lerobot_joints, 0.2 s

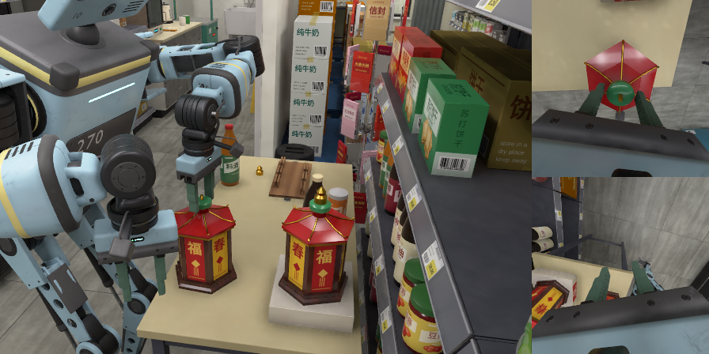R joints 106 68 -75 105 -90 99 90, 468 -393 241, 0 0 -100, -80 -60 0, 39. L joints 123 4 -100 99 99 -79 -93, 398 -56 205, 0 1 -100, -9 -100 -1, 55. Torso joints 442. Base. Camera 810 -840 701, -28 85 -44, 95 32 2
{"right_j1.pos": 105.7, "right_j2.pos": 67.7, "right_j3.pos": -75.2, "right_j4.pos": 104.5, "right_j5.pos": -90.4, "right_j6.pos": 98.7, "right_j7.pos": 89.7, "right_grip.pos": 36, "left_j1.pos": 122.7, "left_j2.pos": 4.1, "left_j3.pos": -100.3, "left_j4.pos": 98.5, "left_j5.pos": 98.9, "left_j6.pos": -79.5, "left_j7.pos": -92.7, "left_grip.pos": 50, "t1.pos": 441.7, "forward.pos": 0.0, "left.pos": 0.0, "turn_left.pos": 0.0}

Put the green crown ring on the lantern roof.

{"right_j1.pos": 105.7, "right_j2.pos": 67.7, "right_j3.pos": -75.2, "right_j4.pos": 104.5, "right_j5.pos": -90.4, "right_j6.pos": 98.7, "right_j7.pos": 89.7, "right_grip.pos": 36, "left_j1.pos": 122.7, "left_j2.pos": 4.1, "left_j3.pos": -100.4, "left_j4.pos": 98.5, "left_j5.pos": 98.8, "left_j6.pos": -79.5, "left_j7.pos": -92.7, "left_grip.pos": 54, "t1.pos": 441.7, "forward.pos": -0.1, "left.pos": 0.0, "turn_left.pos": 0.0}
